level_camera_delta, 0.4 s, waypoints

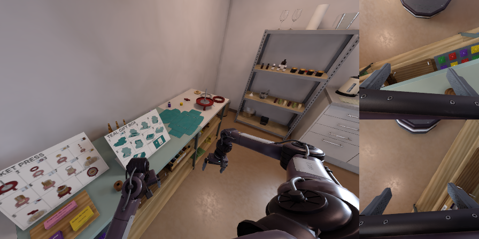R 211 722 430, -19 97 -12, -98 -19 4, 110. L -161 633 266, 0 100 0, -89 0 -46, 110. Base. Head -27 36. Camera 782, 0 59 80, 100 0 0

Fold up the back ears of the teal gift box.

R406484544509479488500 L500500500500500500500 B500500500
